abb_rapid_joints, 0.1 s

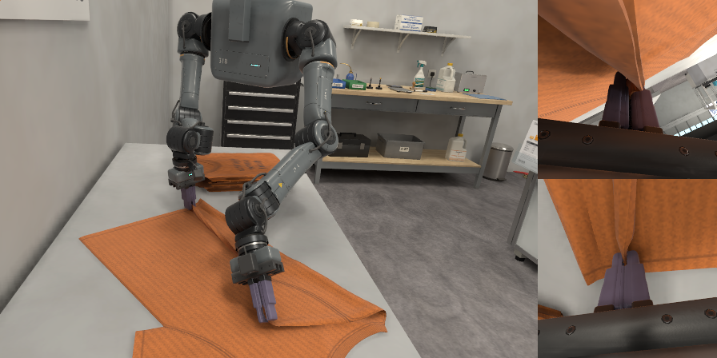R joints 17 -8 -50 82 50 -109 105, 384 55 827, -13 3 -99, 96 -23 -13, 3. L joints 32 25 -29 51 21 -54 10, 668 517 831, 45 61 -65, -30 79 54, 7. Torso joints 474. Base. Camera 1227 828 1344, -81 -48 -35, -54 84 8
T_ROB_R: MoveAbsJ [16.7,-8.4,-50.3,81.9,49.8,-109.2,105.1], vmax, fine, tool0;
T_ROB_R: g_MoveTo 3.3;
T_ROB_L: MoveAbsJ [32.2,24.8,-28.9,50.8,21.4,-53.5,10.1], vmax, fine, tool0;
T_ROB_L: g_MoveTo 6.6;
Set_torso [474.0];
Set_base [0.0,0.0,0.0];

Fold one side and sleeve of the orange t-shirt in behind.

T_ROB_R: MoveAbsJ [16.6,-8.2,-50.8,82.3,49.9,-109.4,105.4], vmax, fine, tool0;
T_ROB_R: g_MoveTo 0.0;
T_ROB_L: MoveAbsJ [30.8,25.6,-28.5,53.2,21.7,-54.4,9.9], vmax, fine, tool0;
T_ROB_L: g_MoveTo 4.4;
